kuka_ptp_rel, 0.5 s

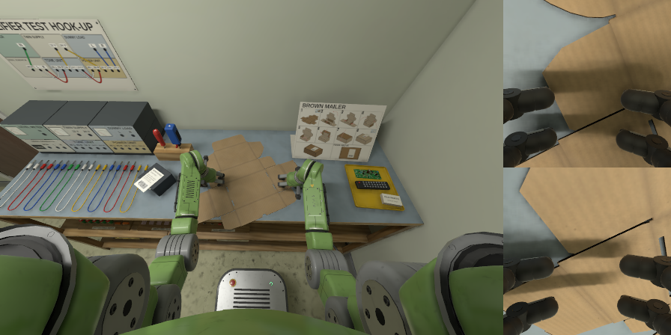R joints 2 -12 39 75 157 99 59, 548 -181 20, 34 12 -93, 0 99 13, 48, tips 18 -32 131, 18 32 130, -18 32 130, -18 -32 130. L joints 5 -8 44 64 154 107 -128, 548 203 18, 22 -12 -97, -1 -99 12, 48, tips 18 32 131, 18 -32 130, -18 -32 130, -18 32 130. Torso joints 788. Base. Camera 105 1 775, 58 1 -81, 2 -100 0

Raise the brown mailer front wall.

R: PTP_REL {A1 -1.76, A2 -1.07, A3 -0.72, A4 0.81, A5 0.11, A6 -1.62, A7 2.31}
R: GRIP(47.8)
L: PTP_REL {A1 -1.89, A2 0.38, A3 -1.27, A4 -0.32, A5 0.54, A6 -2.00, A7 2.64}
L: GRIP(47.8)
